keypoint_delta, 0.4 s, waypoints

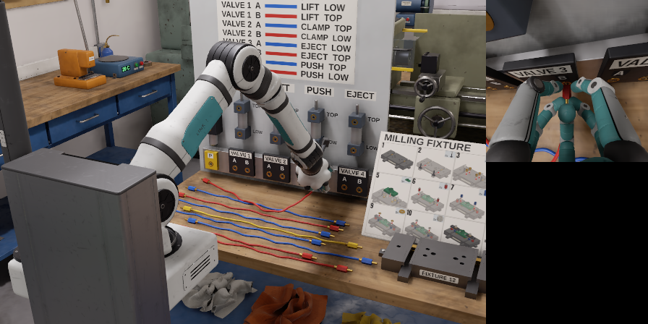R 209 731 1601, 21 69 70, 14 69 -72, 23, tips 0 -25 147, 23 -7 147, 3 12 145, 12 -17 93, -13 1 145. Base. Camera 799, -1 38 93, 100 3 0

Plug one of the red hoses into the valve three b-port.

R504497508504509490500489512t500500500i500500499m494489493r500500501l512502493 B500500500
